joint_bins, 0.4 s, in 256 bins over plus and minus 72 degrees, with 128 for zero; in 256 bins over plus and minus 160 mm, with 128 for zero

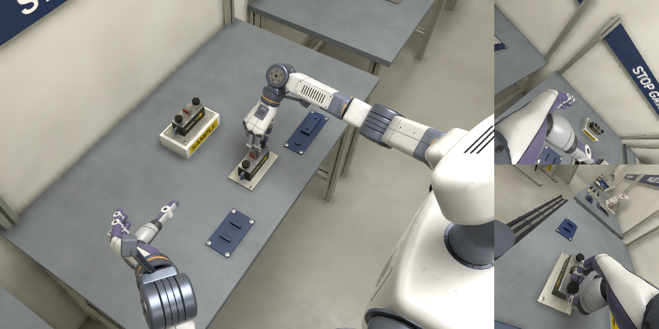R joints 45 32 -25 53 77 -89 -86, 604 -316 80, 0 0 -100, 9 100 0, 26, tips 15 26 124, 24 67 125, 6 67 125, -10 41 66, -22 39 59. L joints 35 41 -7 127 54 -78 114, 554 182 442, 40 -88 -25, -79 -47 39, 96, tips 15 12 123, 21 -106 124, 4 -106 125, -13 -107 122, -28 -104 102. Torso joints 835. Camera 168 422 1175, 32 -48 -82, -84 -55 0

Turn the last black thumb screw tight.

108 134 138 159 116 153 181 9 129 139 124 127 124 127 128 124 126 128 128 126 129 128 127 128 128 128 128 128 128 128 255 128 128 128 128 128 128 128 128 128 128 128 128 128 128 128 128
